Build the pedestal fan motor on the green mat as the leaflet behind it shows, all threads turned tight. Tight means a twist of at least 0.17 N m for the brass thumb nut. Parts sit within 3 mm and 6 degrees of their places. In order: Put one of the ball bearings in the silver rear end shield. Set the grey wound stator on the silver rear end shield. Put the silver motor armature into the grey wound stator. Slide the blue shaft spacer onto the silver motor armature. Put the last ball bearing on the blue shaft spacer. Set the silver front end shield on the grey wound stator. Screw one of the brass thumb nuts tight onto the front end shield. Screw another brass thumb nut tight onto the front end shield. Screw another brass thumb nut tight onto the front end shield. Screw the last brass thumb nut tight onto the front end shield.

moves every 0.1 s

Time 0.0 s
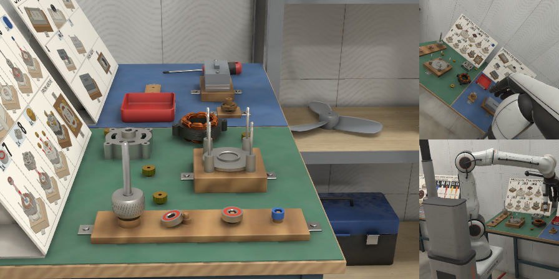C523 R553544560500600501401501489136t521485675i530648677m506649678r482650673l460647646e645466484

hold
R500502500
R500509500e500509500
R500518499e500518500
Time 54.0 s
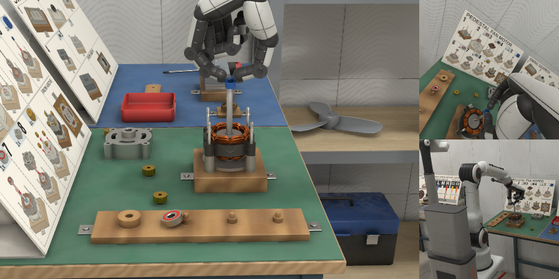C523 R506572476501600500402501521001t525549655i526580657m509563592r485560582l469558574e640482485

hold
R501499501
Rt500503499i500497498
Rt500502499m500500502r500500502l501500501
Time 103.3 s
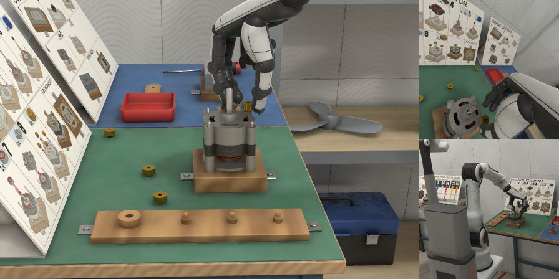C523 R511581485501600500435500576035t517534678i533590678m509590678r486557594l470555584e633483484

R489499494t511513498
R495499492t507514497
R507499483t511516497
R515498480t513515497
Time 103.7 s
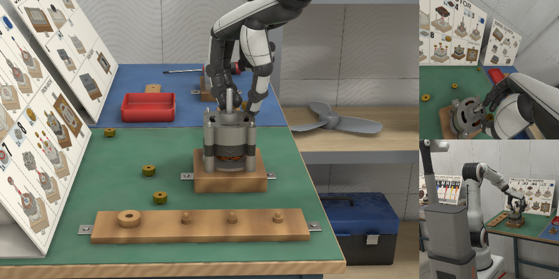C523 R512581481500600501435500576027t523546675i534598680m509590678r486557594l470555584e632483483

R514498489t510507499i500497499
R511500500t497496501i500494498
R511501506t495493502i500499500m500493498
R512501508t495493502m500491498
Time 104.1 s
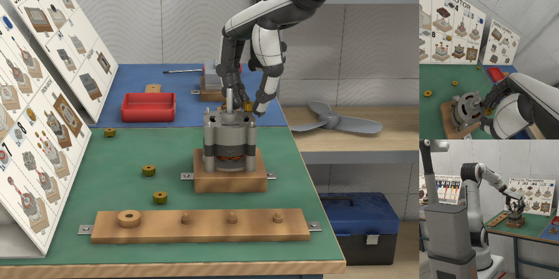C523 R516580480499600500435499576027t523545676i534591678m509596679r486557594l470555584e636483484

R512501508m500491498
R511501508
R512501508
R507501511i499493498m500502500
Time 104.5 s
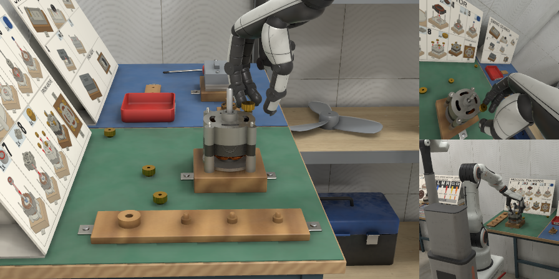C523 R520581484499600500435500576028t522542677i535597679m509588677r486557594l470555584e640482485

R492500517i498491498
R482500518i499492498m500503501
R483499508i500499500
R490499497i500502500m500501500
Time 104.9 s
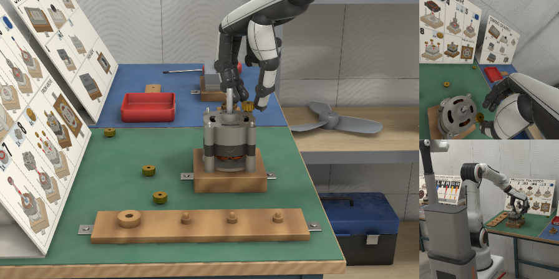C523 R514581489501600500436501576029t517539677i533588677m509591678r486557594l470555584e636483485

R492499493i500503501
R493499494t506505499
R494499496t509507499
Rt511509499
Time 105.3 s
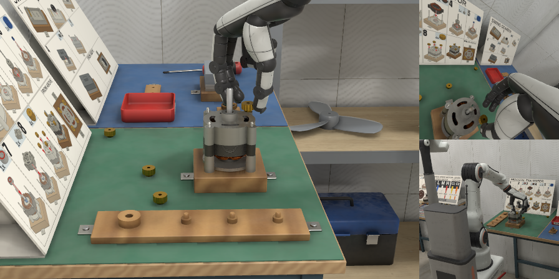C523 R512581487501600500436500576035t514535677i533591678m509591678r486557594l470555584e634483484

Rt512512498
Rt512514498
Rt511516497
Rt510518497
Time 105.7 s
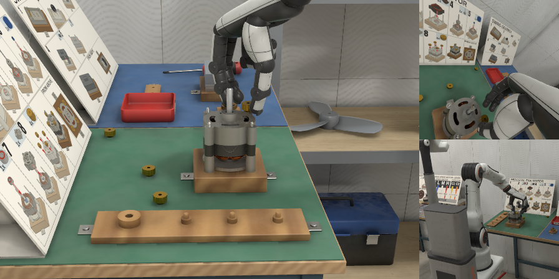C523 R512581486501600500435500576036t523534678i533591678m509591678r486557594l470555584e633483484

Rt507519496
Rt504520495
Rt503521495
R495498500t502522495
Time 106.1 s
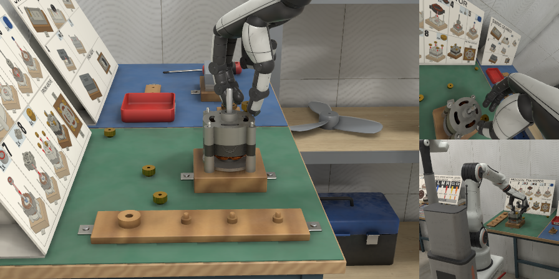C523 R512581486501600500436500576034t525536678i533591678m509591678r486557594l470555584e633483484

R491498498t501523495
R489498496t502524494
R491498494t505525494
R502498487t509525494
